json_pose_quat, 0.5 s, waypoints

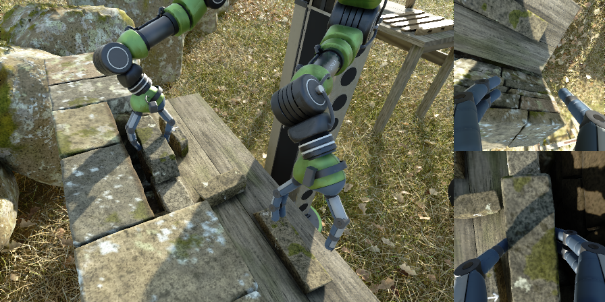R 482 27 866, 8 29 -95, 100 1 8, 63, tips 0 -37 145, 12 43 147, -12 42 147. L 319 466 927, 23 24 -94, -31 94 16, 94, tips 0 56 145, 12 -54 147, -12 -55 147. Base. Camera 620 675 1389, -38 -65 -65, -88 46 5
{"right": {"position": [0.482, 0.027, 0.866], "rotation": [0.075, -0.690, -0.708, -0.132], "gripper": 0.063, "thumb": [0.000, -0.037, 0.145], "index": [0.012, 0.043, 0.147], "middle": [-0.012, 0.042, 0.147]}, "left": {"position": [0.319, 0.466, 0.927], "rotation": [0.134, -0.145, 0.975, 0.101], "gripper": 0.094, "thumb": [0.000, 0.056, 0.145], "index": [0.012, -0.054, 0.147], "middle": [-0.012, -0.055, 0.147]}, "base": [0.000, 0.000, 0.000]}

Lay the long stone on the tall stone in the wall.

{"right": {"position": [0.481, 0.016, 0.863], "rotation": [0.075, -0.689, -0.708, -0.134], "gripper": 0.048, "thumb": [0.000, -0.007, 0.136], "index": [0.012, 0.017, 0.142], "middle": [-0.012, 0.017, 0.142]}, "left": {"position": [0.318, 0.466, 0.927]}}
